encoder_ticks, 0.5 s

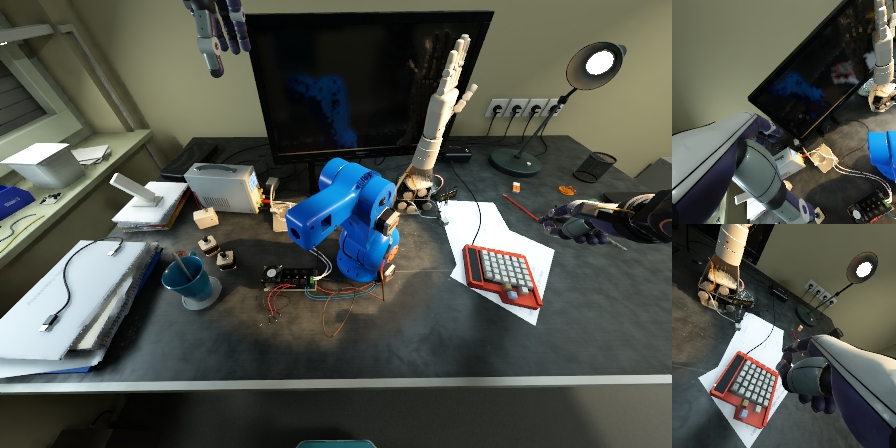R joints 85 98 -93 129 50 -61 66, 403 -434 217, 0 1 -100, 91 -40 -1, 0, tips 33 78 95, 29 111 116, 5 29 74, -8 26 69, -19 28 65. L joints 114 44 -74 109 81 -98 63, 502 134 509, 0 0 -100, -100 0 0, 93, tips 15 10 122, 21 -103 119, 4 -105 123, -13 -106 119, -28 -102 98. Torso joints 409. Camera 126 -1 577, 68 -1 -73, -1 -100 0
3017,3166,985,3512,2619,1349,2801,0,33,78,95,29,111,116,5,29,74,-8,26,69,-19,28,65,3346,2553,1202,3290,2964,937,2760,93,15,10,122,21,-103,119,4,-105,123,-13,-106,119,-28,-102,98,409

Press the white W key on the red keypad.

2904,3089,882,3407,2417,1442,3029,0,33,78,95,29,111,116,5,29,74,-9,26,68,-19,29,64,3346,2553,1202,3290,2964,937,2760,93,15,10,122,21,-103,119,4,-105,123,-13,-106,119,-28,-102,98,409
